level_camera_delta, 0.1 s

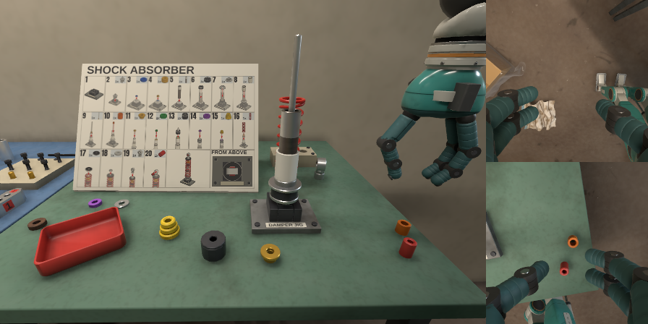R 266 158 310, 0 100 0, 99 0 -14, 37, tips 0 -28 145, 12 27 147, -12 27 146. L -473 -32 -279, 0 100 0, 70 0 72, 60, tips 0 39 145, 12 -38 146, -12 -38 146. Base. Head -46 25. Camera 276, 0 42 91, 100 0 0

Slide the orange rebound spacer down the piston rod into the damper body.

R507529499500499499499t500500500i500500500m500500500 L500500500500500500501t500500500i500500500m500500500 B500500500
